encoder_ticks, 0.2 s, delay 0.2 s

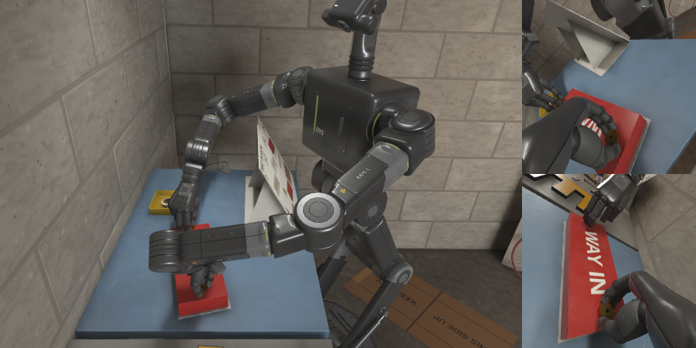R joints 56 48 -75 107 55 -50 17, 454 -128 63, 0 0 -100, 72 69 0, 18, tips 14 31 124, 25 63 125, 6 64 125, -10 42 56, -22 42 51. L joints 70 15 -75 42 105 -95 -112, 506 118 63, 0 0 -100, 72 69 0, 18, tips 16 -30 124, 23 -63 125, 6 -64 124, -10 -43 56, -22 -41 51. Torso joints 388. Base. Camera 707 759 750, -42 -77 -49, -88 47 3
2684,2590,1191,3260,2672,1480,2246,18,14,31,124,25,63,125,6,64,125,-10,42,56,-22,42,51,2841,2224,1190,2525,3242,966,774,18,16,-30,124,23,-63,125,6,-64,124,-10,-43,56,-22,-41,51,388,0,0,2048

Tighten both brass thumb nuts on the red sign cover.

2669,2587,1204,3270,2626,1462,2301,3,17,49,118,22,53,122,6,55,121,-10,42,56,-21,41,51,2847,2208,1183,2505,3235,947,744,3,16,-50,118,22,-55,122,6,-56,121,-10,-43,56,-21,-41,51,388,0,0,2048
